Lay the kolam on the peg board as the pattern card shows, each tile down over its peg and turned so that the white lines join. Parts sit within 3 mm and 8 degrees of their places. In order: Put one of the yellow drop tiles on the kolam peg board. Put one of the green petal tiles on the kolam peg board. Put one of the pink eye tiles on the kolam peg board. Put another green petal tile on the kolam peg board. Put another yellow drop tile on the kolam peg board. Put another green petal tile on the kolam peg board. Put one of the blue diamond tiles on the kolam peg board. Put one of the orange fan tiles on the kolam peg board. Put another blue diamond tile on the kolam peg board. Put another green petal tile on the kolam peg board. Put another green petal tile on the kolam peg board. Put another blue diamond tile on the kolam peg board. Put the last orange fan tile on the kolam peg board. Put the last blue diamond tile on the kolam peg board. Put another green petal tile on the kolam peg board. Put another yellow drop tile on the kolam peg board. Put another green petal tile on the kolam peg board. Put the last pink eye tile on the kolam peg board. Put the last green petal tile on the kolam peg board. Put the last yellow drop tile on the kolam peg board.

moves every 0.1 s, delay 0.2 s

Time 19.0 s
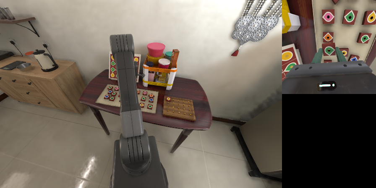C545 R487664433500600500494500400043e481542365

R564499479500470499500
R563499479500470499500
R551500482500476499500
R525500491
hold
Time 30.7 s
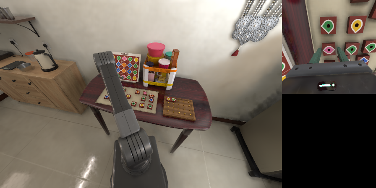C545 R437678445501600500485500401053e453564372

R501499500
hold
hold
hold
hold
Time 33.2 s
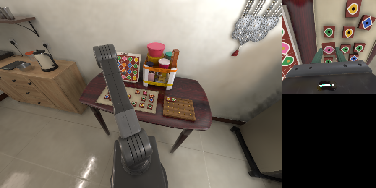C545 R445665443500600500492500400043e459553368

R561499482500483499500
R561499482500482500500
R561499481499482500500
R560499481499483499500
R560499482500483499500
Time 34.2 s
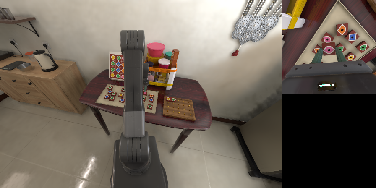C545 R509663424499600500555500417043e493538362

R560499481500482499500
R559499481500483500500
R559501482500483500500
R560503482500482499500
R560506482500482499500
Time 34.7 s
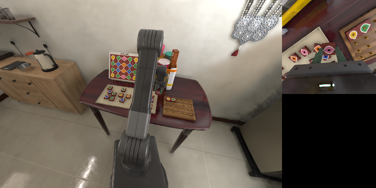C545 R542663415499600500579501439043e512537359

R558507481500483499500
R555508483500484499500
R549508484500485499500
R536506489500489500500
R521504493500493500500
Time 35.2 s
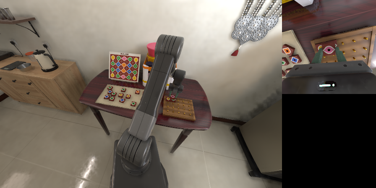C545 R574667405500600500595500468043e531542357

R509501496
hold
hold
hold
hold
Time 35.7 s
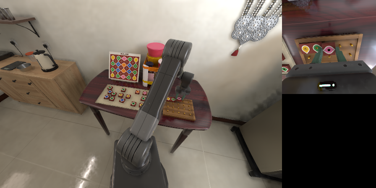C545 R586669402500600500598500479043e538546356

hold
R498499499
hold
R498499500
hold
R499499499
hold
R500501499
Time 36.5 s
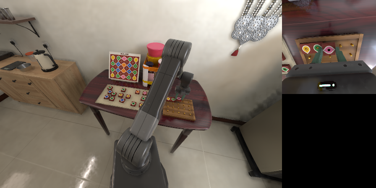C545 R585669402500600500598500479043e537546356

R499503499500501500500
R499504499
R499504499
R499504499
R499505499
R499505499
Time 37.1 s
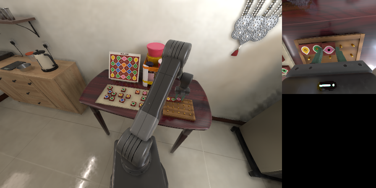C545 R585671402500600500598500478043e538547357

R499504499
R499502499
hold
hold
R499499499500500500515
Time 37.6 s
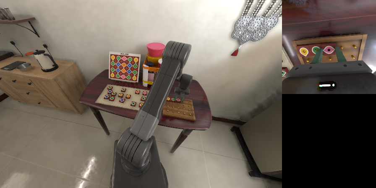C545 R585674402500600500598500478043e538548358

R499499499500500500511
hold
hold
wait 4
R498490500
R494482501
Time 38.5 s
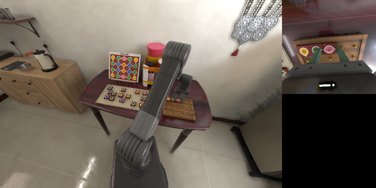C545 R585674402500600500598500478054e538548358

R481481504
R466485508
R450489513
R440492516
R436496518500501500500
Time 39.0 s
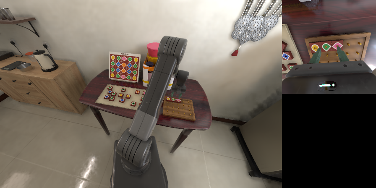C545 R574667405500600500598500478054e532543357

R435499517
R435499517
R435498518
R435499517501501500500
R435500517
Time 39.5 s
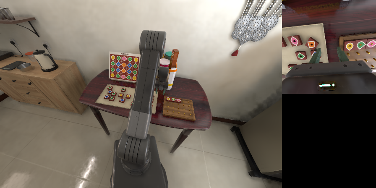C545 R540665415500600500597500477054e512538360

R435499517
R435499518
R435499518
R436500518500501501500
R436499517
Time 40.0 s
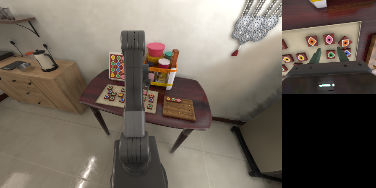C545 R504665425501600500597499476054e492538363

R436499517
R435499518
R435500518
R436502517500501500500
R436505517
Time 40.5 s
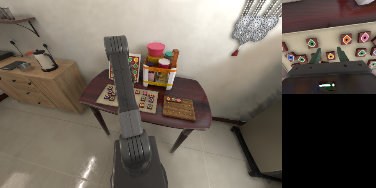C545 R469665435500600500597500476054e473544365

R436509518
R437513518
R441514516501501501500
R447513514
R462510510
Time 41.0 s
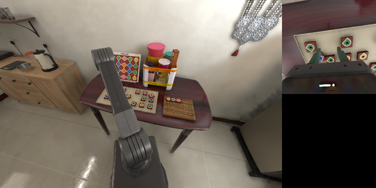C545 R433670445501600500597499474054e454559369

R477507506
R491503503
hold
hold
hold
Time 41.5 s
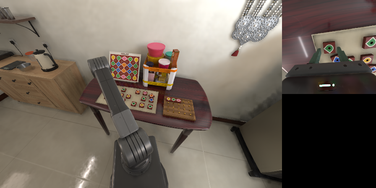C545 R418675449501600500596500474054e444571372

hold
hold
hold
R503498499
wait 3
R500504500
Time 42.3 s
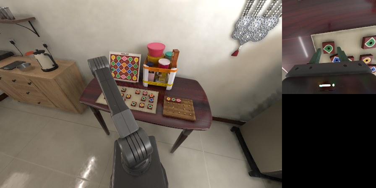C545 R419675449500600500596500474054e445571372

R500508500
R501508499
R501505499
R501502499
hold
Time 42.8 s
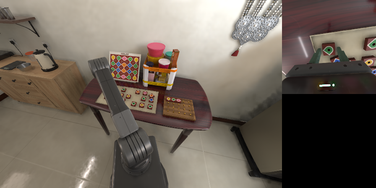C545 R419678449500600500596500474054e444573372

R501499499500500500482
hold
hold
hold
hold
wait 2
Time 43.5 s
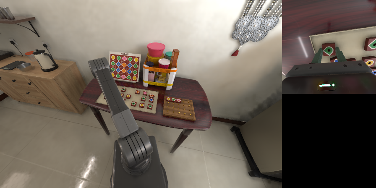C545 R419678449500600500596500474043e444573372

R501499500500500500492
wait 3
R501485499
R502471498
R508467497
R517474495
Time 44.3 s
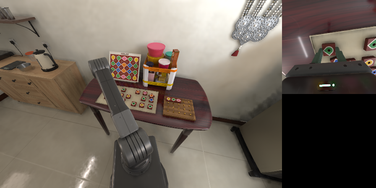C545 R419676449501600500596500474043e444572372

R533481491
R547487486
R557493484500499500500
R561497483
R562499482
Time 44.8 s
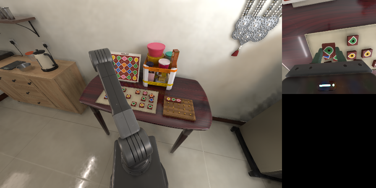C545 R432664446500600500597500474043e453558368

R562499482
R562499482
R561499482500499500500
R561499482
R561499482
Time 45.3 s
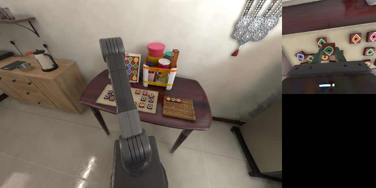C545 R466663436500600501597500475043e470545365

R561500482
R561499482
R562499482
R561499482500499499500
R561500482
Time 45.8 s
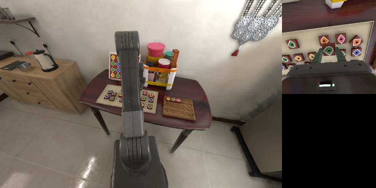C545 R499664427500600501597501476043e488539363

R561499483
R561499482
R560499482500499500500
R560499482
R561500482
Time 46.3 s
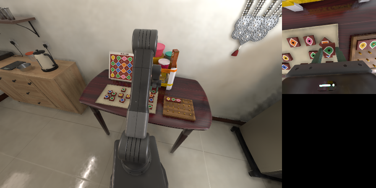C545 R533664418500600501597500477043e506537360

R561501482
R560503482
R560505483500499499500
R559507483
R556509483
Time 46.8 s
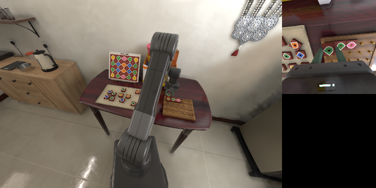C545 R566664408499600501597501478043e525540357

R550508484
R536506488
R521504493
R509501497
hold
